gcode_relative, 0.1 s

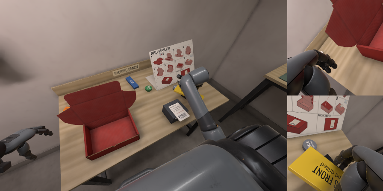R 434 -497 117, -7 7 -99, 52 -85 -10, 64, tips 16 8 123, 27 88 125, 6 88 125, -16 88 121. L 432 319 152, 0 1 -100, -90 43 0, 82, tips 16 2 123, 28 -95 125, 6 -96 125, -17 -96 121. Base. Head -24 50. Camera 120 -32 653, 59 -26 -77, -41 -91 0

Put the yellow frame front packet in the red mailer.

T1 G91 G1 X-4.3 Y24.2 Z0.2 A0.5 B0.3 C1.9 S49.3
